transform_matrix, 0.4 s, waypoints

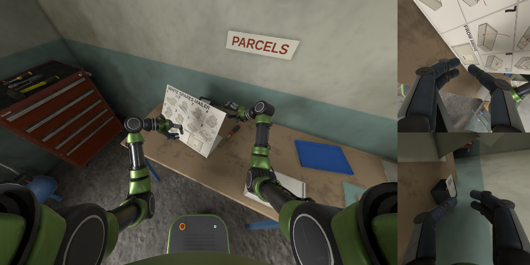R 726 -161 1022, 60 78 -17, 11 14 98, 24, tips 0 -21 146, 12 20 146, -12 20 146. L 549 110 995, 18 -54 -82, 20 -80 57, 15, tips 0 16 145, 12 -15 146, -12 -15 146. Base. Head 0 53. Camera 108 0 1589, 60 0 -80, 0 -100 0
right matrix: -0.796 0.108 0.595 0.726 0.605 0.137 0.784 -0.161 0.003 0.985 -0.175 1.022; gripper: 0.024; thumb: 0.000 -0.021 0.146; index: 0.012 0.020 0.146; middle: -0.012 0.020 0.146
left matrix: 0.964 0.195 0.179 0.549 0.263 -0.797 -0.544 0.110 0.037 0.572 -0.819 0.995; gripper: 0.015; thumb: 0.000 0.016 0.145; index: 0.012 -0.015 0.146; middle: -0.012 -0.015 0.146
base: 0.000 0.000 0.000
head: 0.000 0.919

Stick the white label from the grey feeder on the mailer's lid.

right matrix: -0.807 0.107 0.580 0.795 0.590 0.138 0.795 -0.082 0.005 0.985 -0.175 0.933; index: 0.012 0.020 0.147; middle: -0.012 0.021 0.146
left matrix: 0.964 0.195 0.179 0.549 0.262 -0.797 -0.545 0.110 0.036 0.572 -0.819 0.994; thumb: 0.000 0.017 0.145; index: 0.012 -0.016 0.146; middle: -0.012 -0.016 0.146
